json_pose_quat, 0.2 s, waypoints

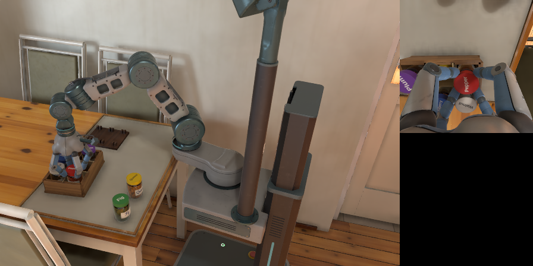R 569 204 102, 0 0 -100, 53 85 0, 47, tips 0 -33 156, 33 0 156, 0 33 157, -33 0 156. Base. Camera -196 1016 951, 28 -79 -55, -93 -36 4
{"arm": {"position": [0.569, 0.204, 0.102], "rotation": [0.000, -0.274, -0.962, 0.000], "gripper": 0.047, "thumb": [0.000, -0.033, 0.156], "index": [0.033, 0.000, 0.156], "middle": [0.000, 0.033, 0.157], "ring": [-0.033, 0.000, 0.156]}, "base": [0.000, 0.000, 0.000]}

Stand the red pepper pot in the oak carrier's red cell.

{"arm": {"position": [0.569, 0.204, 0.099], "gripper": 0.032, "thumb": [0.000, -0.010, 0.145], "index": [-0.003, 0.000, 0.136], "middle": [0.000, -0.005, 0.135], "ring": [0.004, 0.000, 0.136]}}
